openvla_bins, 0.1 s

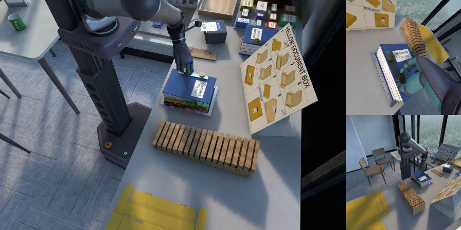R 61 -209 1053, 1 53 85, 35 79 -50, 30, tips 15 24 124, 23 69 125, 6 69 125, -10 40 66, -22 39 60. Base. Camera 882, -2 -54 -84

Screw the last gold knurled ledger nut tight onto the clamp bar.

128 128 128 128 104 93 80 128 128 128 128 128 128 128 128 128 128 128 128 128 128 128 128 128 128
